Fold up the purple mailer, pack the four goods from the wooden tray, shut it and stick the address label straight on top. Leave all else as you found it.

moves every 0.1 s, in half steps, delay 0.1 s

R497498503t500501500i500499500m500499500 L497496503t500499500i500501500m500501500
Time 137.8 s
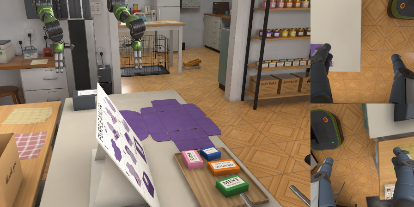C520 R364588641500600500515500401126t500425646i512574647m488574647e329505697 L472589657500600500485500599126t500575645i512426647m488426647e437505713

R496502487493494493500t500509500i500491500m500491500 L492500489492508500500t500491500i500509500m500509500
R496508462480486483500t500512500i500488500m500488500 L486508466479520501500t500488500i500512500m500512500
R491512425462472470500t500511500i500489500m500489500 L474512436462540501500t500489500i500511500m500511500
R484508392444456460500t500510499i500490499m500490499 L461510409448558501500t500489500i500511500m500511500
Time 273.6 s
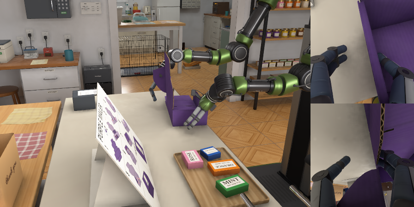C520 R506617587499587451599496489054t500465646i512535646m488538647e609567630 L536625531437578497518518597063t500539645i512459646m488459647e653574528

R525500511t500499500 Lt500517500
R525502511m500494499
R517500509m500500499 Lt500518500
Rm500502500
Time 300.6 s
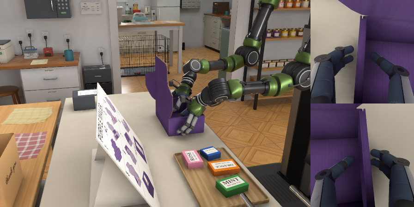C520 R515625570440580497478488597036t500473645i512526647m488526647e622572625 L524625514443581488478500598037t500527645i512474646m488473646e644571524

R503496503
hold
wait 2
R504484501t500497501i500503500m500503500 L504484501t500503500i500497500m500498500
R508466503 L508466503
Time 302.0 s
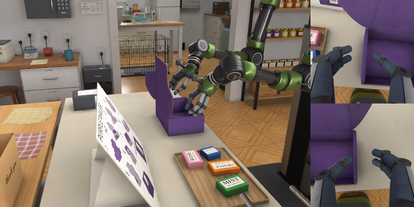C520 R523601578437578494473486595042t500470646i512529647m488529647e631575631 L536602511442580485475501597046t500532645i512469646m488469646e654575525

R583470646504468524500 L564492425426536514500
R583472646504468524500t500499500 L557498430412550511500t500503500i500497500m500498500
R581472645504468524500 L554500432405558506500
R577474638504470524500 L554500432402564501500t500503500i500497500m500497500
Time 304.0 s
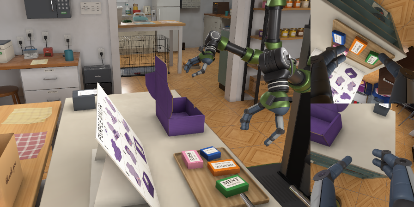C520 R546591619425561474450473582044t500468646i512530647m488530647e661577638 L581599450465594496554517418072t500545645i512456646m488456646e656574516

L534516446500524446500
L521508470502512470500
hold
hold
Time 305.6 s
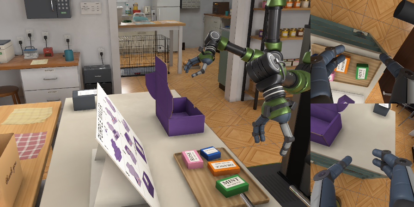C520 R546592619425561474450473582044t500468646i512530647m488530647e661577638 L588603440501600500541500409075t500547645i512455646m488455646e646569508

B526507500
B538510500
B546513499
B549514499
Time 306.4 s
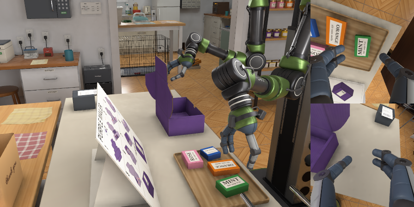C520 R516592603425562475450473582044t500468646i512530647m488530647e633577622 L558603423501600500541500409075t500547645i512455646m488455646e618569492

hold
hold
hold
hold
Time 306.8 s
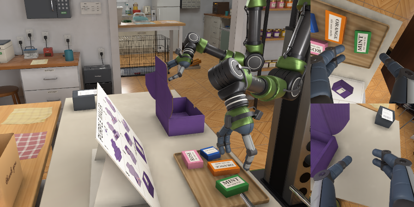C520 R515591602425561475450473582044t500468646i512530647m488530647e630577620 L557602423500600500541500409075t500547645i512455646m488455646e615570490

hold
hold
hold
hold
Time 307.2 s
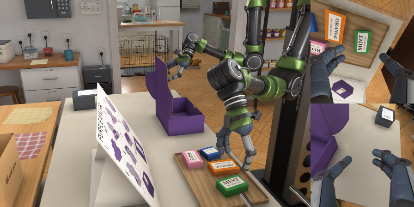C520 R514592602425561475450473582044t500468646i512530647m488530647e629577620 L556603422501600500541500409075t500547645i512455646m488455646e614569490

hold
hold
hold
hold
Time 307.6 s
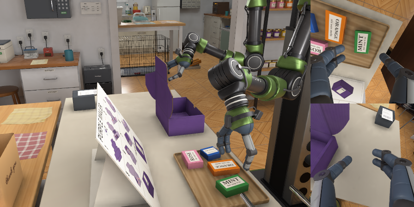C520 R514592602425561475450473582044t500468646i512530647m488530647e629577620 L556603423501600500541500409075t500547645i512455646m488455646e614569490

hold
L501534501t500498500i500501500m500501500
L501570501t500496500i500503500m500503500
L501596501t500495500i500504500m500504500
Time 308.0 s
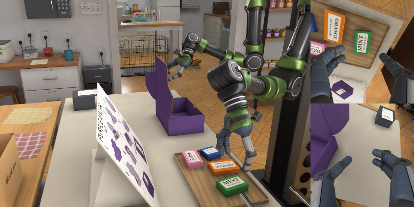C520 R514592602425561475450473582044t500468646i512530647m488530647e629577620 L556605423501600500541500409075t500546645i512455646m488455646e614569490

L500600503500502503500t500498500i500502500m500502500
L500588503
L501572501
L501544501
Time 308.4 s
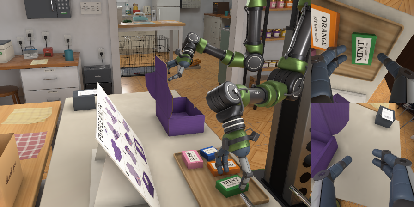C520 R514592602425561475450473582044t500468646i512530647m488530647e629577620 L556621423500600500540500408069t500543645i512458646m488458646e616571492

L501522501
hold
Lt500496500i500504500m500505500
Lt500488500i500512500m500512500
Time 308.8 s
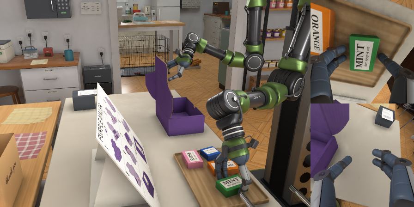C520 R514592602425561475450473582044t500468646i512530647m488530647e629577620 L556626423500600500540500408069t500543645i512458646m488458646e617571492

Lt500488500i500512500
Lt500492500i500507500m500507500
Lt500498500i500501500m500501500
Lt500492498i500505499m500505499
Lt500486497i500510498m500510498
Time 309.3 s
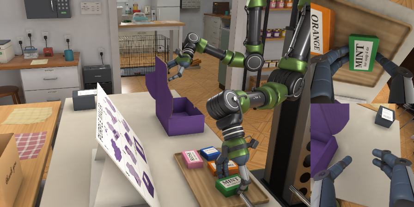C520 R514592602425561475450473582044t500468646i512530647m488530647e629577620 L556626423500600500540500408052t500535645i512466647m488466646e617571492

hold
Lt500485497i500513498m500513498
L501494501
L501488501
L501470501m500513498
L501450501
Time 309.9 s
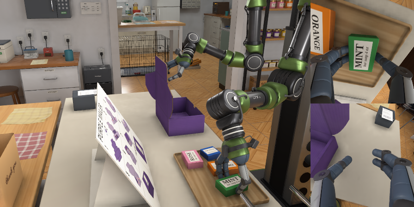C520 R514592602425561475450473582044t500468646i512530647m488530647e629577620 L556625423500600500540500408049t500533645i512467646m488467646e617571492

L501426501
L501414501
L501432501
L501460501
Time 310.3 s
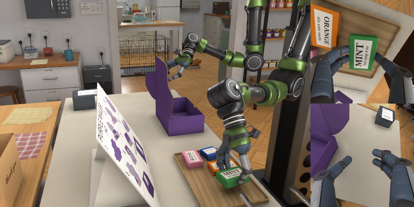C520 R514592602425561475450473582044t500468646i512530647m488530647e629577620 L556615423499600500540500408049t500533645i512467646m488467646e616571492

hold
hold
hold
hold
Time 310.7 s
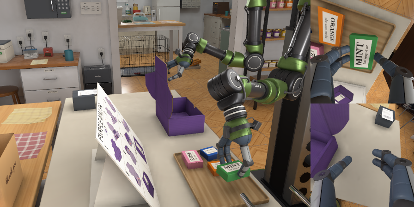C520 R514592602425561475450473582044t500468646i512530647m488530647e629577620 L556611423500600500540500408049t500533645i512467646m488467646e616570491

L494460540493516510500
L485428579486532520500
L481420617484548524500
L481436640489554520500
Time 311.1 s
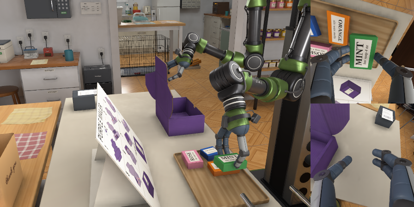C520 R514592602425561475450473582044t500468646i512530647m488530647e629577620 L554604430493600496530498405049t500533645i512467646m488467646e619572495

L481462654494560511500
L478480660497564503500
L478494665499566499500
L476498667499568499500
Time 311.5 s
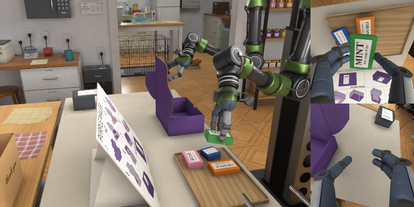C520 R514592602425561475450473582044t500468646i512530647m488530647e629577620 L550598454486599495497495400049t500533645i512467646m488467646e630576507

L476500670500570497500
L475500668499570496500
L471502667499570496500
L464504665497568494500
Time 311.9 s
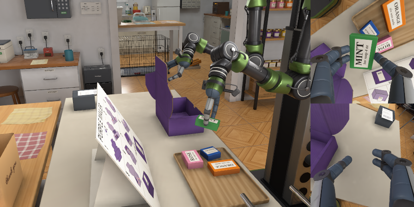C520 R514592602425561475450473582044t500468646i512530647m488530647e629577620 L546598482487599499459493409049t500533645i512467646m488467646e638577512

L458506665499568493500
L451506664499568493500
L450506662499568493500
L447508662496566493500
